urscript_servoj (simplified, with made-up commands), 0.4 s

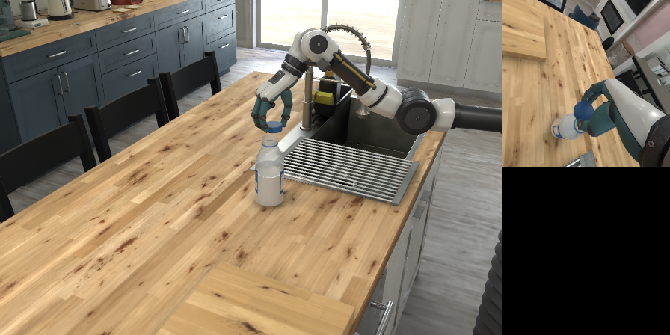R joints 92 21 41 17 -96 -22, 666 -427 1174, -1 0 -100, 99 13 -1, 37, tips 14 21 124, 24 73 125, 7 74 125, -10 43 56, -22 42 51. Torso joints 311. Camera 1082 724 1710, -26 -84 -48, -96 30 -1
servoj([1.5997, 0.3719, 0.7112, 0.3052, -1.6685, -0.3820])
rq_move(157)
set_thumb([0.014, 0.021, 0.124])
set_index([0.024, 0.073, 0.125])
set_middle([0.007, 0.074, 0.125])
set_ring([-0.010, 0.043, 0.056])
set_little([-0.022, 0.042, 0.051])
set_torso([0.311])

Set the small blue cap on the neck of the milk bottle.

servoj([1.6806, 0.4149, 0.5556, 0.2946, -1.5987, -0.4540])
rq_move(196)
set_thumb([0.017, 0.054, 0.113])
set_index([0.022, 0.056, 0.121])
set_middle([0.006, 0.056, 0.119])
set_little([-0.021, 0.041, 0.052])
